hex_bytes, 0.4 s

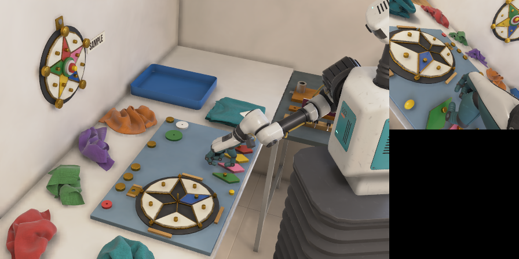R 150 1063 1361, -1 100 -1, -100 -1 6, 15, tips 17 26 107, 17 68 108, 6 43 74, -10 40 66, -21 39 60. Base. Camera 1938, 3 55 83, 100 -5 0

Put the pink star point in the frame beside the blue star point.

5806C18848267F4CF8D7A800800800800800800800800800800800800800800800800800800
